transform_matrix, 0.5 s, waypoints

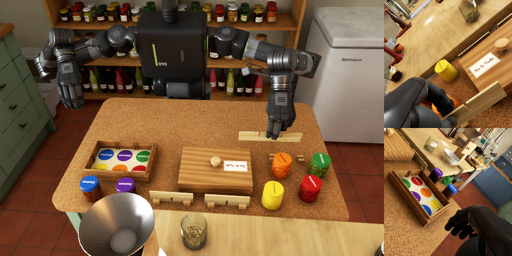R 420 -270 998, 13 5 -99, 92 38 14, 60, tips 14 9 124, 21 84 125, 4 84 125, -13 85 122, -28 87 109. L 509 378 969, -1 0 -100, -100 -2 1, 0, tips 16 -43 122, 24 -56 125, 8 -56 124, -10 -42 56, -22 -42 51. Base. Camera 1209 225 1590, -75 -10 -66, -11 99 -3
right matrix: -0.380 0.916 0.128 0.420 0.925 0.376 0.053 -0.270 0.001 0.138 -0.990 0.998; gripper: 0.060; thumb: 0.014 0.009 0.124; index: 0.021 0.084 0.125; middle: 0.004 0.084 0.125; ring: -0.013 0.085 0.122; little: -0.028 0.087 0.109
left matrix: 0.015 -1.000 -0.006 0.509 -1.000 -0.015 0.004 0.378 -0.004 0.006 -1.000 0.969; gripper: 0.000; thumb: 0.016 -0.043 0.122; index: 0.024 -0.056 0.125; middle: 0.008 -0.056 0.124; ring: -0.010 -0.042 0.056; little: -0.022 -0.042 0.051
base: 0.000 0.000 0.000

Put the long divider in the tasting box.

right matrix: -0.380 0.916 0.127 0.420 0.925 0.376 0.054 -0.271 0.001 0.138 -0.990 0.997; thumb: 0.015 0.009 0.124; index: 0.021 0.085 0.125; ring: -0.013 0.084 0.122
left matrix: 0.015 -1.000 -0.008 0.517 -1.000 -0.015 0.003 0.174 -0.003 0.008 -1.000 0.977; thumb: 0.019 -0.065 0.111; index: 0.021 -0.043 0.119; middle: 0.005 -0.046 0.118; ring: -0.010 -0.043 0.056
